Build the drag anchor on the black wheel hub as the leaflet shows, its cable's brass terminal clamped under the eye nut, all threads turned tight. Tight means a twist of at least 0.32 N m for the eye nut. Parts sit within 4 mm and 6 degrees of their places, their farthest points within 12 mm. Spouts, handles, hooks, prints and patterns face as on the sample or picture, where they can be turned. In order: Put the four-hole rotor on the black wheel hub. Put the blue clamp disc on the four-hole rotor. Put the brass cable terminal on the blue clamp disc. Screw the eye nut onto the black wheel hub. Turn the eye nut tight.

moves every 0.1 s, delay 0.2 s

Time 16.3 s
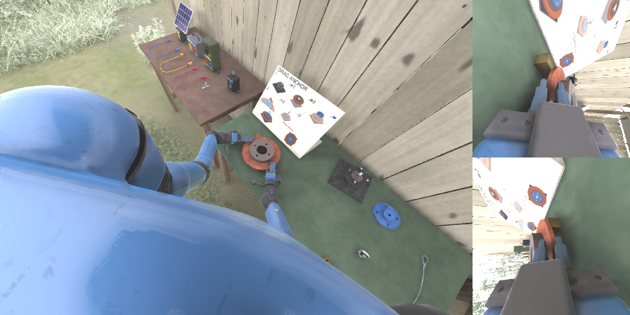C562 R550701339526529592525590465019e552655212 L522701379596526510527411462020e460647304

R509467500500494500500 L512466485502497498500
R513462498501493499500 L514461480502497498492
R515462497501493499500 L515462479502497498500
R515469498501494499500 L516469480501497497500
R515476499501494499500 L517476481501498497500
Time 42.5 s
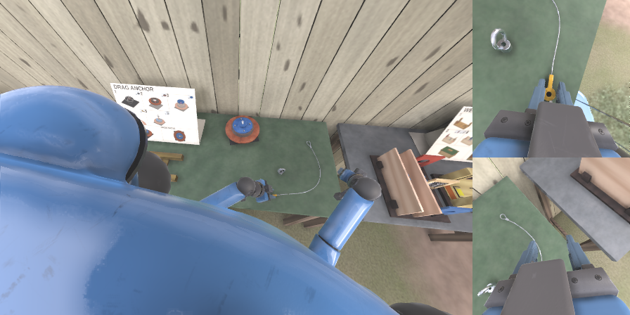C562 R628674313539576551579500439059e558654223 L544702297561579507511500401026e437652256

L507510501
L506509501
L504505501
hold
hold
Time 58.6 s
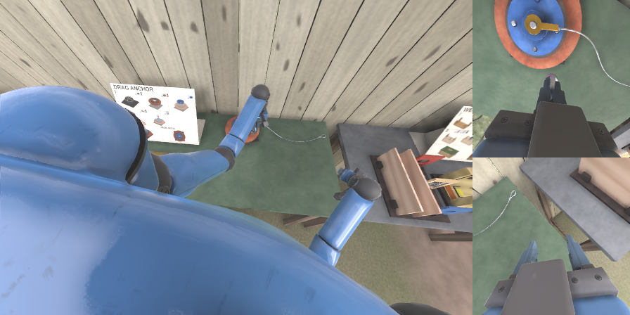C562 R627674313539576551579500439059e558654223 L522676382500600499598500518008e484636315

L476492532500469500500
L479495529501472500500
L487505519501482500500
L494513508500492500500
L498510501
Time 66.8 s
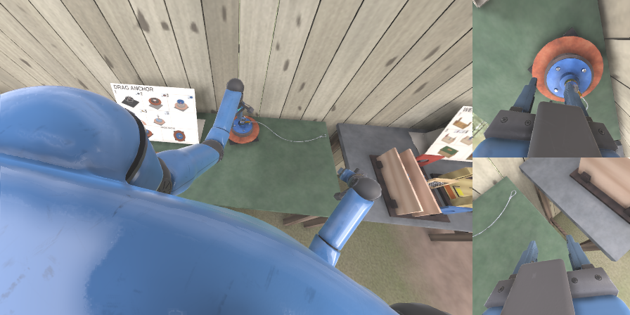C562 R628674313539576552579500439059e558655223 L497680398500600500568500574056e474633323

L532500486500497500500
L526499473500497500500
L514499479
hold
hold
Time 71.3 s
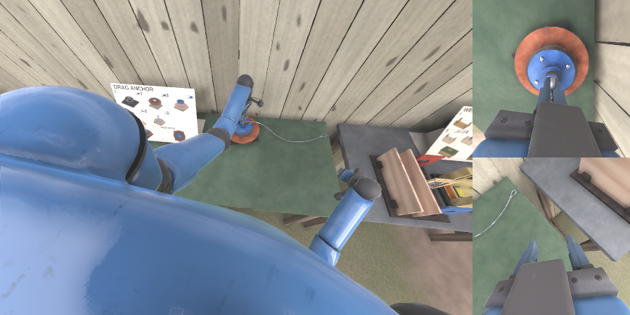C562 R628674313539576551579500439059e558654223 L508681403500600500550500586009e480626328

L500500500500512500500
L500500500500532500500
L500500500500546500500
L500500500500549500500
L500500500500550500500
L500500500500550500500
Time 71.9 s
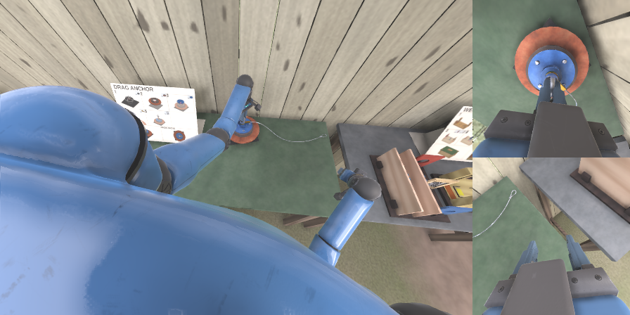C562 R628674313539576551579500439059e558654223 L508681403500600500581500558009e480626328

L501500500500550500500
L501500500500550500500
L501500500500550500500
L501500500500550500500
L502500500500543501500
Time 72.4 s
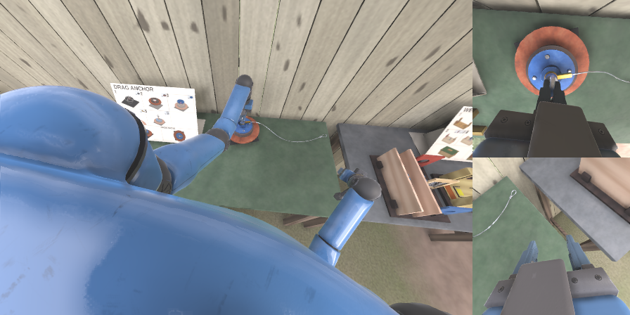C562 R628674313539576551579500439059e558654223 L508681403500600500595500467009e480626328

L502500500500531501500
L502500500500524500500
L502500500500521500500
L502500500500520500500
L502500500500520500500
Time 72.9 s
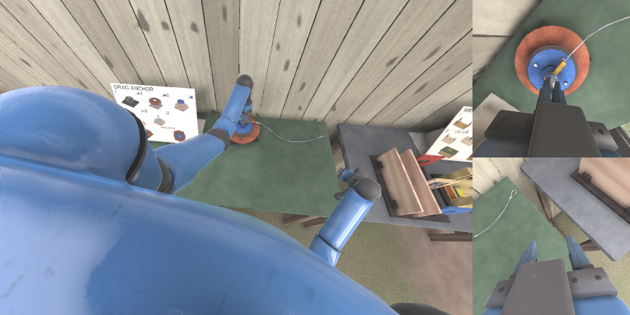C562 R628674313539576551579500439059e558654223 L508681403500600500550500413009e480626328

L502500499500521500500
L502500499500521500500
L502500499500520500500
L502500499500520500500
L503500499500520500500
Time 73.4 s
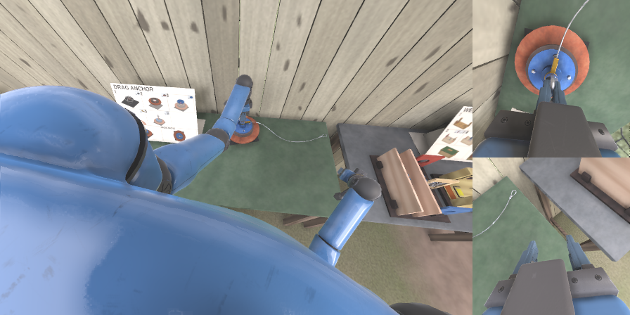C562 R628674313539576551579500439059e558654223 L508681403500600500513500401009e480626328

L503500499500520500500
L502500499500521500500
L502500499500521501500
L502500499500520501500
L503500498500520500500
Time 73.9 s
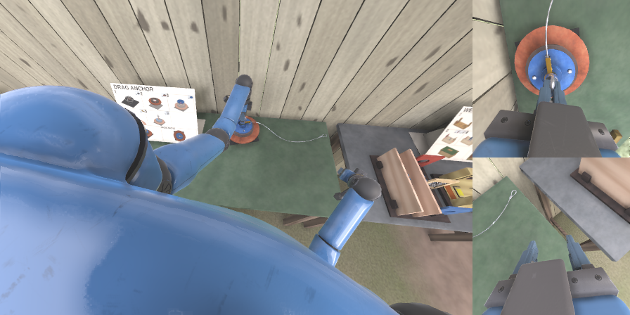C562 R628674313539576551579500439059e558654223 L508681403500600500474500403009e480626328

L502500498500521500500
L502500498500521500500
L502500498500520500500
L502500498500520500500
L502500498500521500500
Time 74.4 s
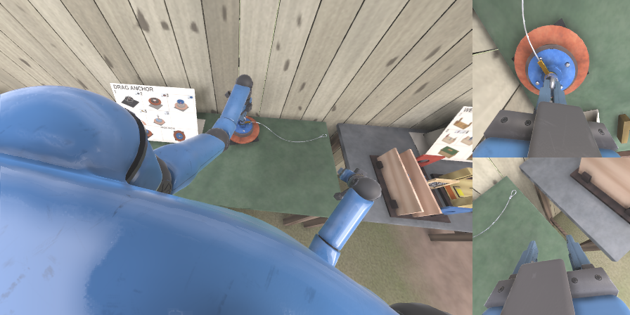C562 R628674313539576551579500439059e558654222 L508681403500600500439500421009e480626328

L502500498500521500500
L502500498500518500500
L500499499500494500500
hold
hold
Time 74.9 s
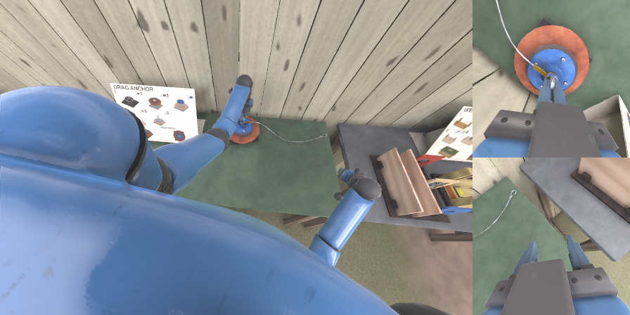C562 R628674313539576551579500439059e558654223 L508681403500600500416500446009e480626328

hold
hold
L500499499500501500500
L500499499500504500500
L500499499500504500500
hold
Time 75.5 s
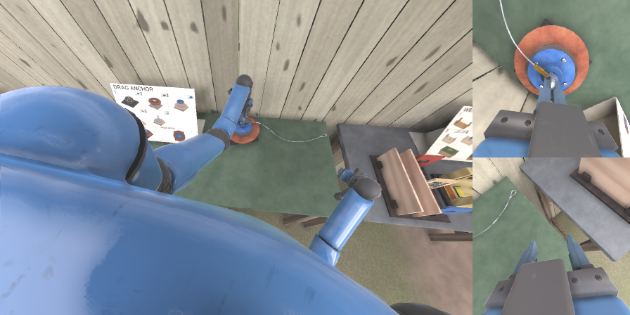C562 R628674313539576551579500439059e558654223 L508681403500600500419500441009e480626328

hold
L500499499500502500529
hold
hold
hold
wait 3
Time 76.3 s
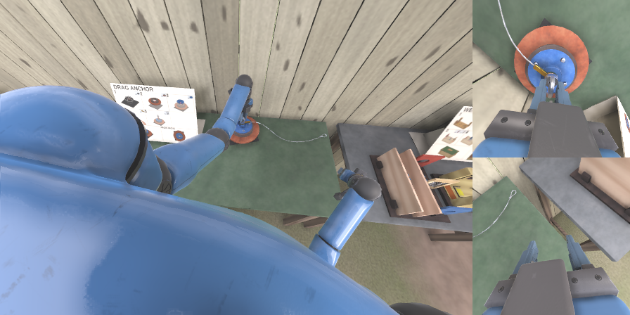C562 R628674313539576551579500439059e558654223 L508681403500600500418500442029e480626328

hold
L500497501
L500484501502500499500
L500470499505500498500
L496470489508500498500
L492476477510500497500
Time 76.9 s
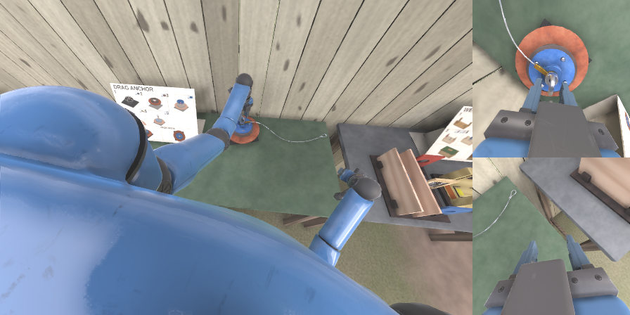C562 R627674313539576551579500439059e558654223 L508678403501600501418501443038e480627328

L489484466512500496500
L487490460513500495500
L485492455515500495500
L484491453516500495500
L484491452516500495500
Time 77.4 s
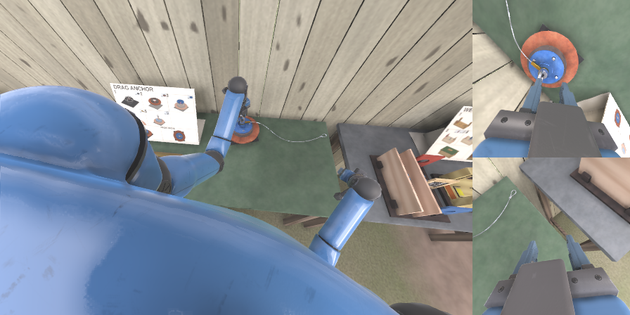C562 R628674313539576551579500439059e558654223 L503666390508597522419519445038e473642309

L484491454515500495500
L489493469510500496500
L496498488
hold
hold
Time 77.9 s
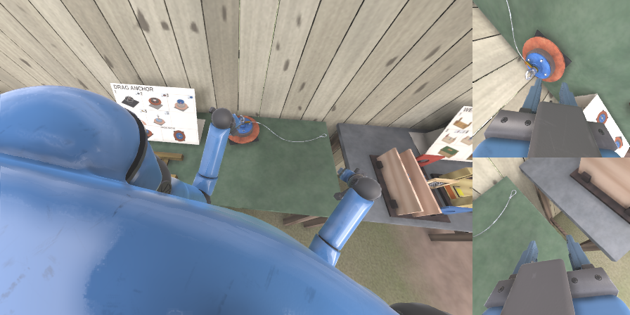C562 R628674313539576552579500439059e558654223 L495661367516586548421540453038e461654278

hold
hold
hold
L499498498
hold
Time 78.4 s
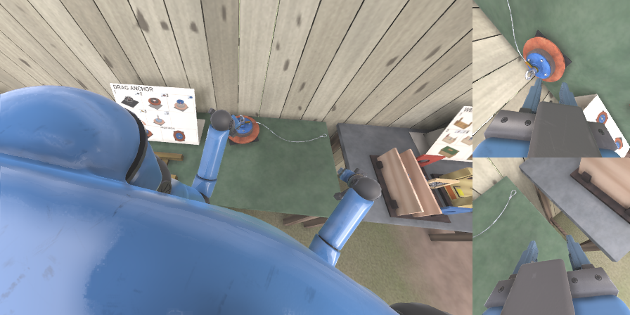C562 R627674313539576551579500439059e558654222 L495661366516586547421541453038e461654276

hold
hold
hold
hold
hold
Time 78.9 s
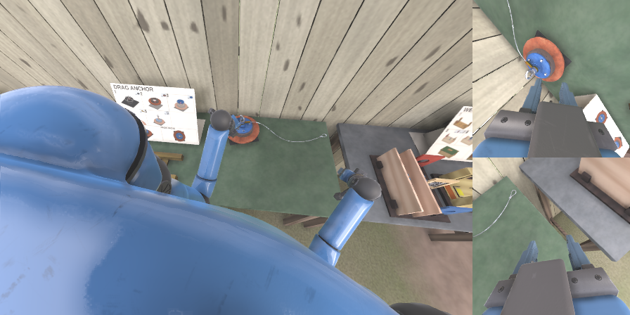C562 R628674313539576551579500439059e558654223 L495661366516586547421541453038e461654277

hold
hold
hold
hold
L500500500
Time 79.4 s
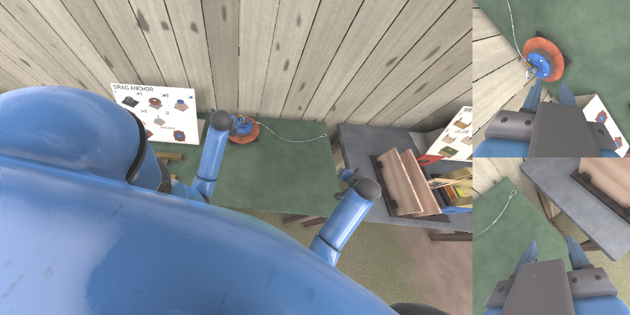C562 R628674313539576551579500439059e558654223 L495661366516586547421541453038e461654277

hold
hold
hold
hold
hold
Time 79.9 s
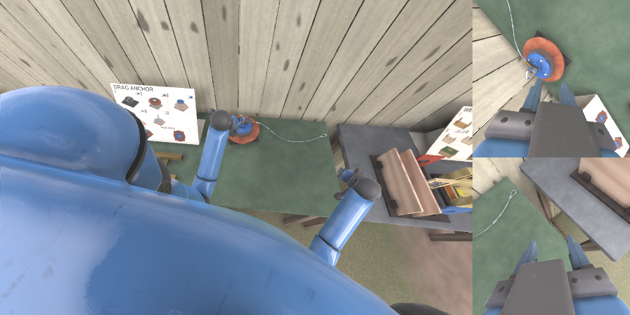C562 R628674313539576551579500439059e558654223 L495661366516586547421541453038e461654277

done
